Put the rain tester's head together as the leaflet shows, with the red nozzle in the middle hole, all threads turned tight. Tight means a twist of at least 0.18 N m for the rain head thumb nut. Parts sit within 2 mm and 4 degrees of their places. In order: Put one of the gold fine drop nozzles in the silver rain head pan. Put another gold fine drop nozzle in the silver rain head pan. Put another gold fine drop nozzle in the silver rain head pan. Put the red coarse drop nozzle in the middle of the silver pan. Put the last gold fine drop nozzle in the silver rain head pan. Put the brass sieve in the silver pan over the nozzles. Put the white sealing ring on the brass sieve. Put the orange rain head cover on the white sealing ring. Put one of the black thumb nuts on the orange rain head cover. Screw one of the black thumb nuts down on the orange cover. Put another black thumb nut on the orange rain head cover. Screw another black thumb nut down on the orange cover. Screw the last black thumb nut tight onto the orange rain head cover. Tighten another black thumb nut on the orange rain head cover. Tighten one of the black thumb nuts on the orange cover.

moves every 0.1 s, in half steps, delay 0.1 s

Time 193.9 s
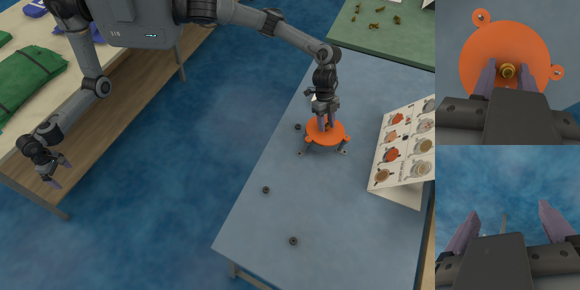C557 R322756379509599490506509599094e357709465 L598729416520589458409500458036e543668506

L487416470
L474444443500498500500
L462480419500498500503
L456510408497498500500
L457528410497498500500
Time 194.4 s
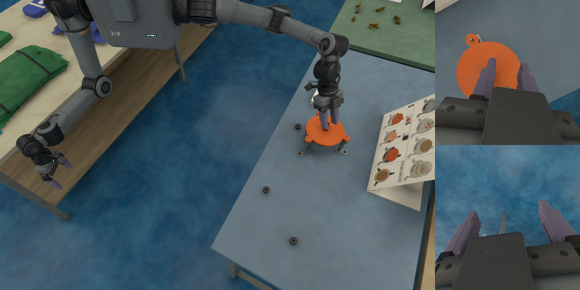C557 R322756379509599490506509599094e357709465 L592716402521588458410501457036e550665496

L459534411499498499500
L457532410499498499500e518498439
L457532410497496500500e517496438
L459534411
L456536411497498500503
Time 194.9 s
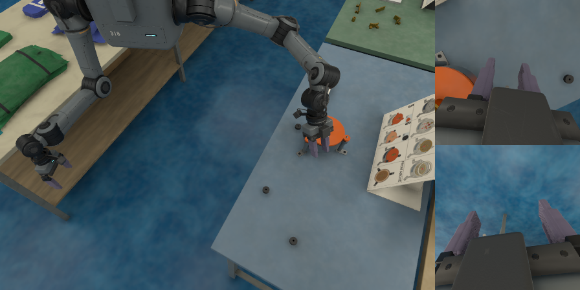C557 R322756379509599490505509599094e357709465 L579726374522588457411500454039e554665478

L457534410496498499500
L457534410
L459534411497498500504
L459534411497498500500
L456536411499498499500
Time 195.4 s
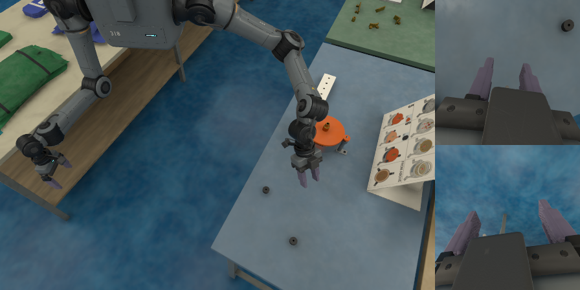C557 R322756379509599490505509599094e357709465 L569735352524586456412500452043e552669456

L455536410497498500500
L455534407497498500500
L455534407496498499503
L455534410
L459530422499498499500
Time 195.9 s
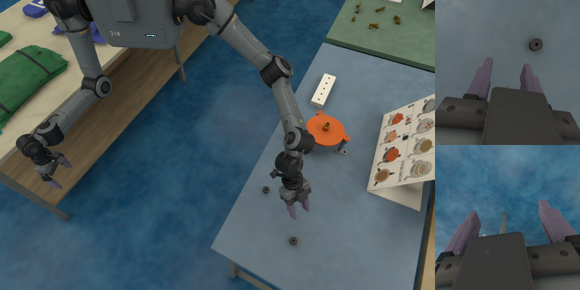C557 R322756379509599490505509599094e357709465 L557744326526585455413500450046e538678433

L467524436
L480514463
L492506489
hold
hold
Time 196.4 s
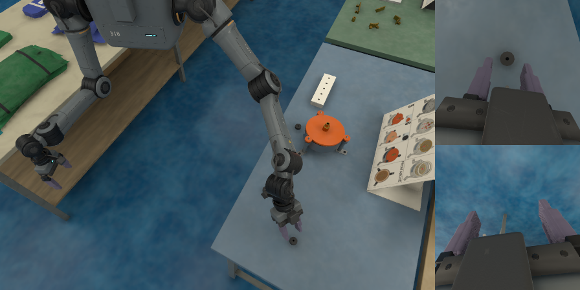C557 R322756379509599490505509599094e357709465 L552748315527585455414500449046e531678424

hold
hold
L503510494499512501500
L506522489499522501500
L508532483500520500500
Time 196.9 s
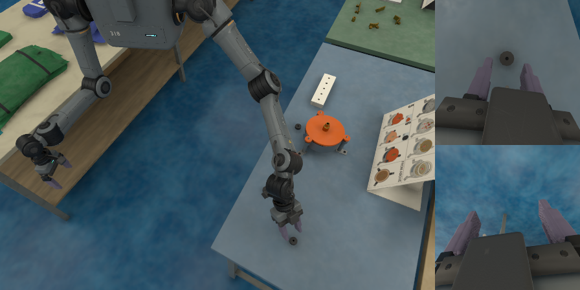C557 R322756379509599490506509599094e357709465 L552750314524585453411500455046e531678423

L510536479500514500500
L507532482500508500500
L504522487
hold
L501502499
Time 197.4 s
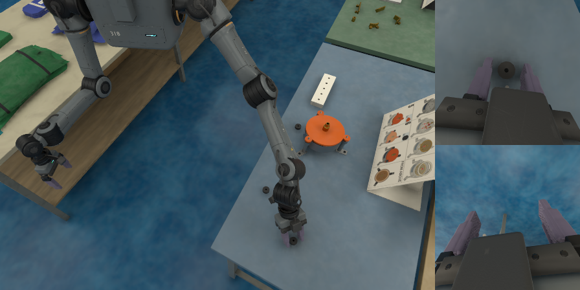C557 R322756379509599490506509599094e357709465 L554758310519585451407500463046e525675416

hold
L500500500499500499460
L500500500499500499460
L500500500500500500460
hold
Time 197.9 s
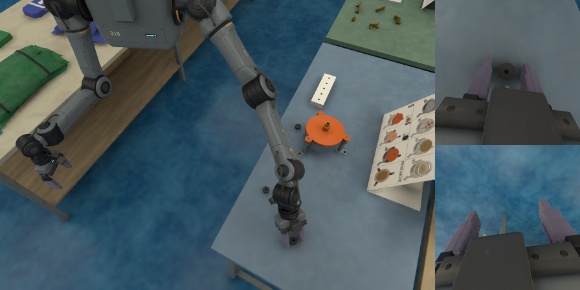C557 R322756379509599490506509599094e357709465 L554758310520585450407500463045e525676416

L500500500500500500462
hold
hold
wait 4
L500500500
R500492500e500490500 L500492500e501488499
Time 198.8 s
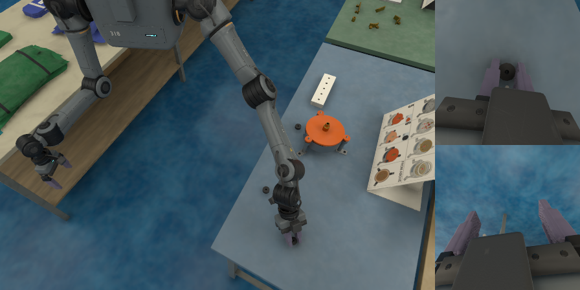C557 R322756379509599490506509599094e357709465 L554758310519585450407500463026e525676416

R500476500e500476500 L500476500e501474499
R500460500e500464500 L501460499e501462501
R500452500e497460500 L500450500e504458504
R500452500e497458500 L499450501e504458504
R500456500e500458500 L500456500e501458501
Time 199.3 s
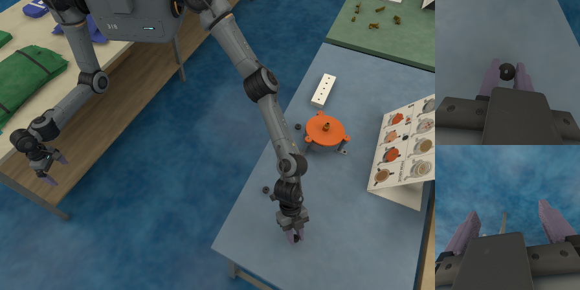C557 R322744379509599490505509599094e356699465 L554746310520585450407500463026e526666417

R500456500e500460500 L499458499e500458500
R500460500e500460500 L499462499e499460499
R500462500e500460500 L500462500e499460499
R500468500e503460500 L500468500e496460499
R500482500e504468499 L500480500e493470496
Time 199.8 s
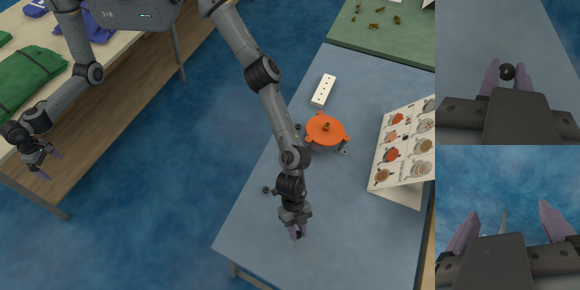C557 R322734379509599490506509599094e357688465 L554736310519585450407500464026e526655416

hold
hold
hold
hold
hold
L517496525501494501500
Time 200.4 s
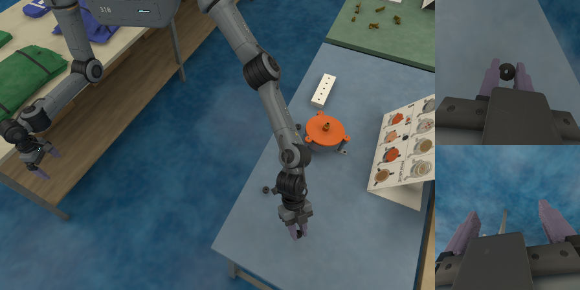C557 R322734379509599490506509599094e357686465 L554736310519585450407500463026e525653416

L535492552501490501500
L551490573501486501500
L555488581501484501500
L555488583501484501500
L557488585503482503500
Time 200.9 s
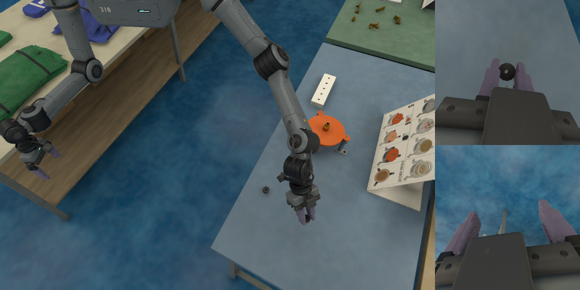C557 R322734379509599490506509599094e357686465 L566733327524585454412500453026e539655435

L558488586503482503500
L558486583501482501500
L557486585501482499500e541470564
L557488585501484499500
L558488583501484501500
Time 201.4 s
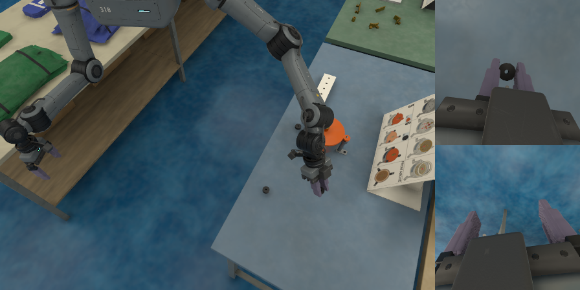C557 R322734379509599490506509599094e357686465 L582729351531586460422500438026e551648454

L558488586501482501500
L557486585500482500500
L557488585499482499500
L558486583500482497500
L557486585501482499500
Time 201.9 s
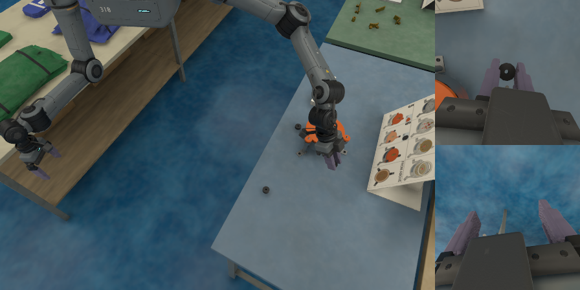C557 R322734379509599490506509599094e357686465 L599725377538586466434500425026e556641471

L557488585499482499500
L557490585499484499500e499488555
L558490583500484497500e499488549
L554492576500484497500e494494545
L541506561499486499500e493498533
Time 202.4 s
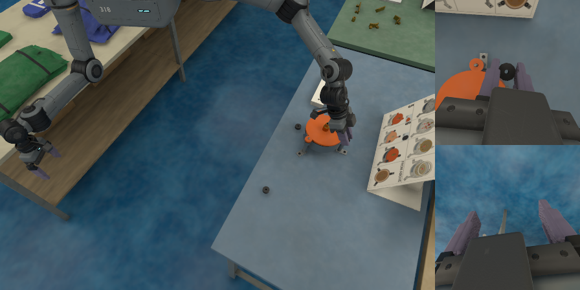C557 R322734379509599490506509599094e357686465 L614722398544585472446500416026e555639486

L528516542499490499500e493506516
L513514521e496504507
hold
L500500500
hold
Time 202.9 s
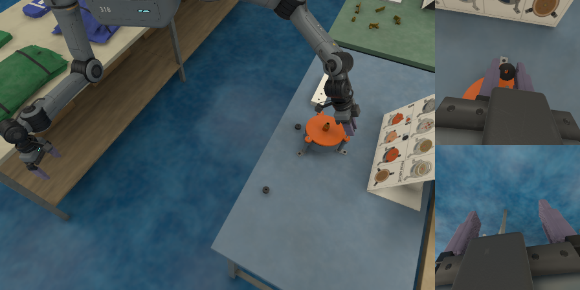C557 R322734379509599490506509599094e357686465 L619725406546585474451500413026e554639488

hold
L500508500
L500518500
L500520500
L500520500
L501518499
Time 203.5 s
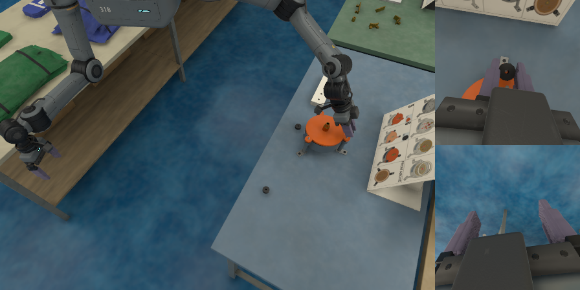C557 R322734379509599490506509599094e357686465 L619729406546585474451500413026e554641487

L500516500
L499514499
L500514500
hold
L500502500
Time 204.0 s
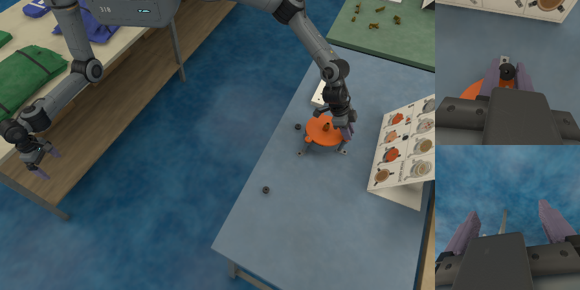C557 R322734379509599490506509599094e357686465 L619732406546585474451500413026e553642486

hold
hold
L500502500500500500510
L500502500500500500504
hold
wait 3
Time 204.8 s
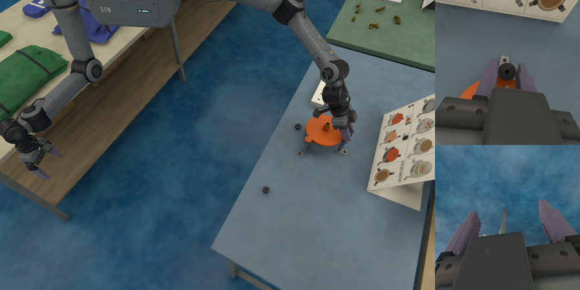C557 R322734379509599490506509599094e357686465 L619733406546585474451500413030e553642486

L508502492
L521504479
L521502484
L507498507
L479500527
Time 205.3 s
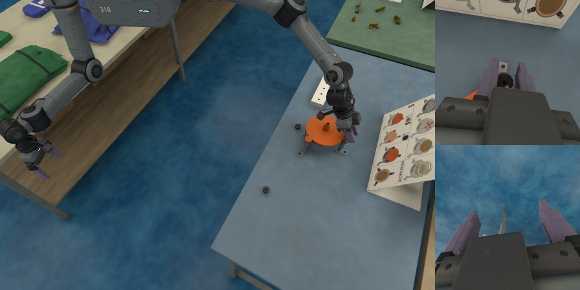C557 R322734379509599490506510599094e357686465 L621733405546585474451500413030e554642482

L446504537e489496557
L451502524
L487502496
L530500467
L559498460
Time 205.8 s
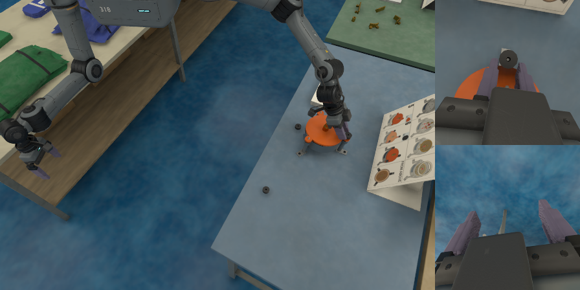C557 R322734379509599490505509599094e357686465 L619734406546585474451500413030e553643486

L549496476
L511496506
L470502533
L441504540e489494562
L451502524
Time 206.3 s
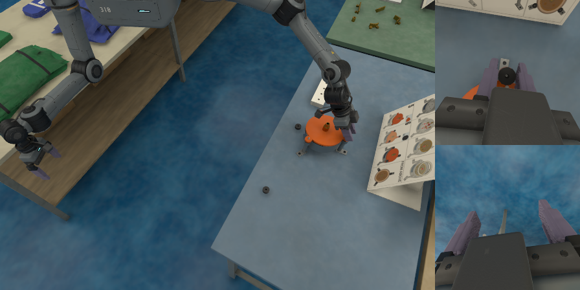C557 R322734379509599490506509599094e357686465 L616733408546585474451500413030e553642488

L489500494
L528500469
L558500462
L549498476
L511496506
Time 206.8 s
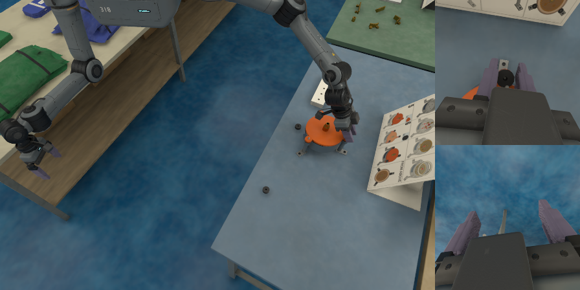C557 R322734379509599490506510599094e357686465 L623733403546585474451500413030e554642480

L472502531
L442504538e489496559
L449502525e492494542
L487502496
L528500469
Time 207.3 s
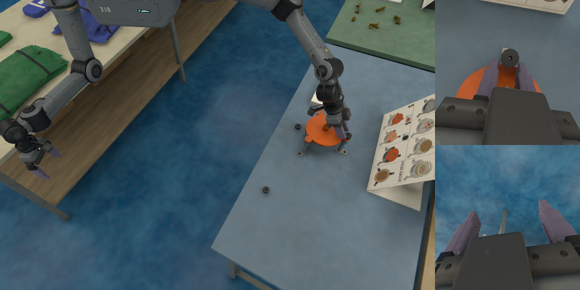C557 R322734379509599490506509599094e357686465 L614733408546585474451500413030e553642489

L559498460
L549498476
L513498507
L470502533
L441502540e489496562
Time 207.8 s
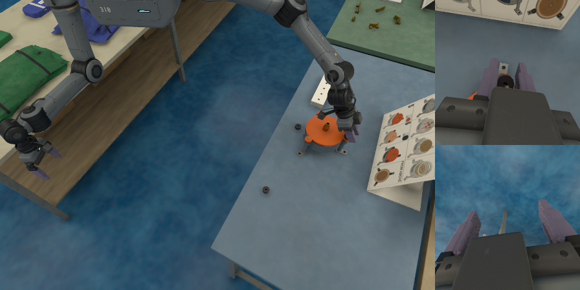C557 R322734379509599490506509599094e357686465 L619733406546585473451499413030e554642484

L449502523e492496542
L487502493
L528500469
L558498462
L549496476
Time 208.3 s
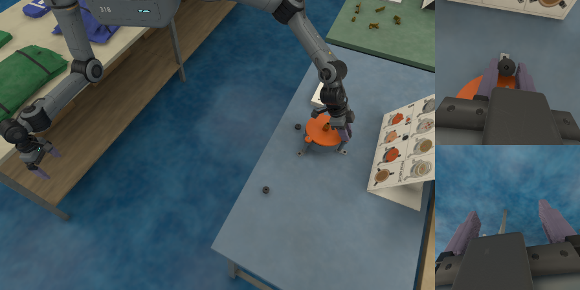C557 R322734379509599490505509599094e357686465 L621734404546585474451500413030e554642482

L514496506
L470502533
L441504540e489494562
L449502525
L487500493
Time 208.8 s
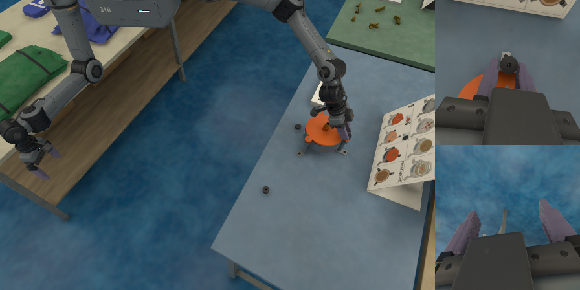C557 R322734379509599490506509599094e357686465 L614733409546585474451500413030e553641490

L528500466
L559498460
L549498476
L511496506
L482500524
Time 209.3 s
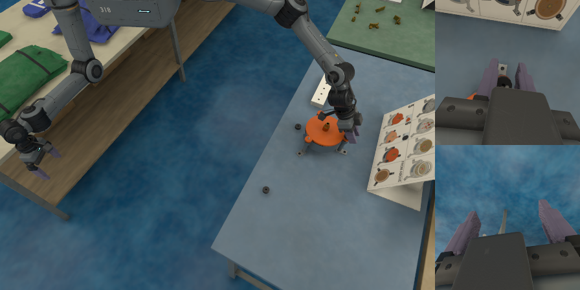C557 R322734379509599490506510599094e357686465 L622733405546585474451500413030e555642482

L475502517
L480502509e500496514
hold
hold
hold
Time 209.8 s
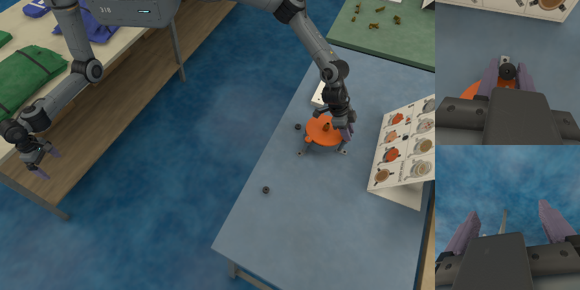C557 R322734379509599490505509599094e357686465 L619733406546585474451500413030e554641485

hold
L514502486
L527500476
L517496494
L496498518
L462504535
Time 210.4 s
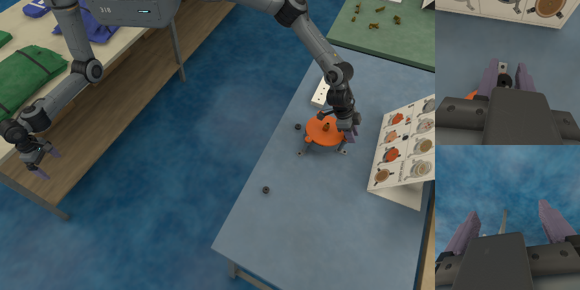C557 R322734379509599490506510599094e357686465 L622733404546585474451500413030e555641483

L442504535
L467502510e496496518
L508500480
L547498459
L559500466
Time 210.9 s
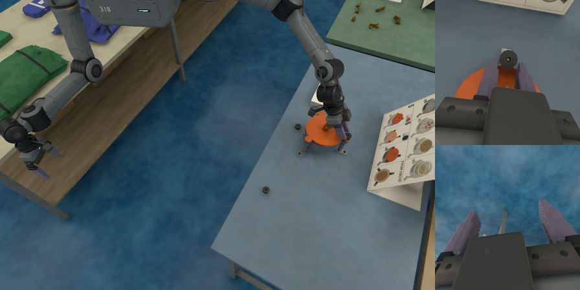C557 R322734379509599490505509599094e357686465 L617733407546585474451500413030e554641484

L533498490
L492498520
L453502538
L439502533e489496557
L467502510
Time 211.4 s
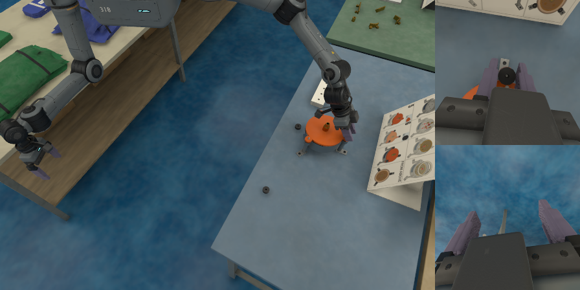C557 R322734379509599490506509599094e357686465 L615733409546585474451500413030e553641489

L510500479
L545498460
L561498465
L533496490
L492498520
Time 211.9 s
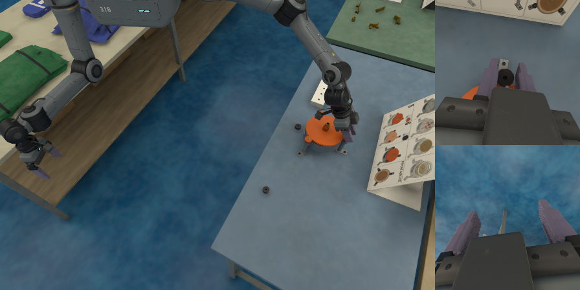C557 R322734379509599490506509599094e357686465 L623733403546585474451500413030e555641480

L453504541e492494554
L439502533e489494557
L467500510e496498521
L507500482
L524498476
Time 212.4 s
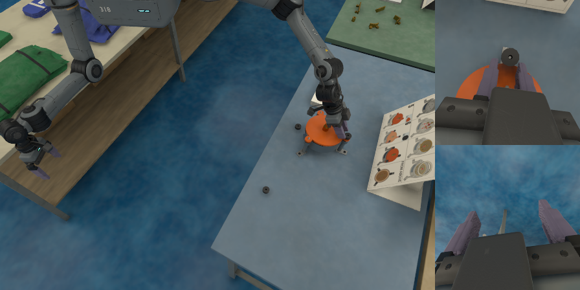C557 R322734379509599490506509599094e357686465 L615733407546585474451500413030e554641488

L523498489
L513502499
hold
hold
hold
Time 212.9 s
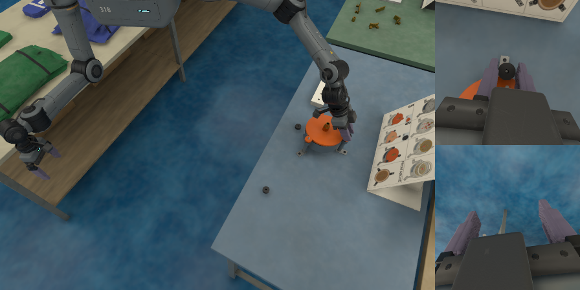C557 R322734379509599490506509599094e357686465 L619733406546585474451500413030e554641485

L499474499
L490452493500502500503
L460456480501508501500
L426474466503512503504e504488507
L411496456504514504500
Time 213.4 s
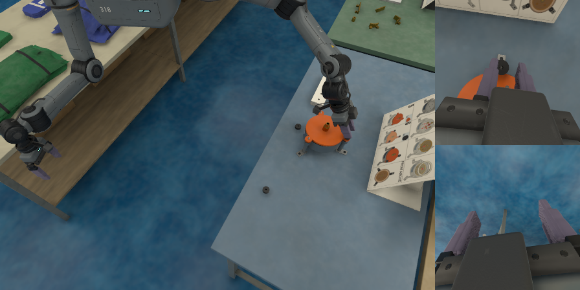C557 R323734379509599490505509599094e357686465 L612725403544585473448500415034e555638488

L409514455506516503500
L407522455504516504500
L407524455503516503504e500512475
L408524453503516503500e501510470
L407524455501516504500e497516469
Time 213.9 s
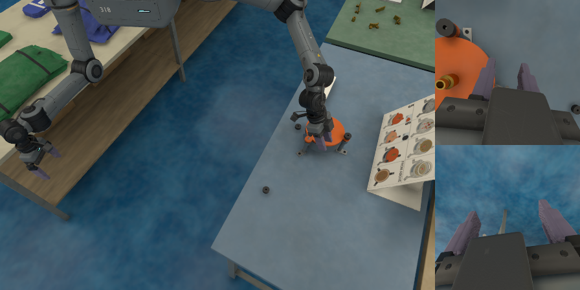C557 R322734379509599490506509599094e357686465 L586729390538587470435502424038e555641482

L408526456501516504500
L408526456503516503504
L407524455503518503500
L407524455501518504500
L407524458501516504500
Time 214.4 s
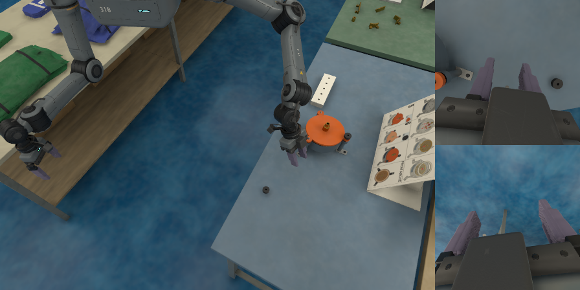C557 R322734379509599490505509599094e357686465 L560736378530589466424501435042e551649473

L408524456501516501504
L409528455501516501500e473538459
L414532459500514503500e472536460
L435536469500510503500
L460538483501508501500
